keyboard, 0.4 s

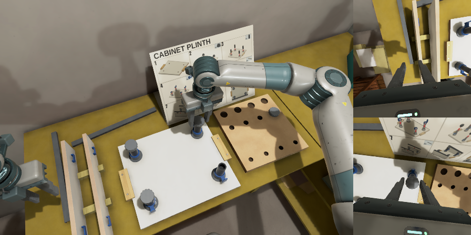R 76 699 434, 0 100 0, 94 0 35, 54. L -393 649 150, 0 100 0, 93 0 38, 44. Base. Camera 817, -1 84 54, 100 1 0

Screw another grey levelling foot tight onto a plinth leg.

R> q1 x5
